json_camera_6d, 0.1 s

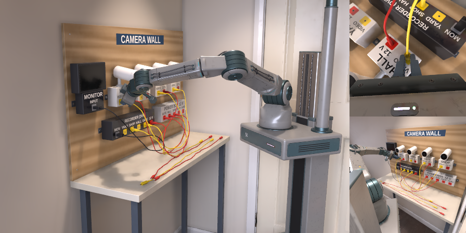R -224 -70 1641, -45 32 83, -30 82 -48, 11. Base. Camera 542, 0 -98 -19
{"arm": {"position": [-0.224, -0.070, 1.641], "rotation": [0.839, 0.469, 0.275, -0.304, 0.824, -0.478], "gripper": 0.011}, "base": [0.000, 0.000, 0.000]}

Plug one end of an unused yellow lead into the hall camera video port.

{"arm": {"position": [-0.235, -0.071, 1.647], "rotation": [0.830, 0.475, 0.294, -0.301, 0.824, -0.480], "gripper": 0.000}, "base": [0.000, 0.000, 0.000]}
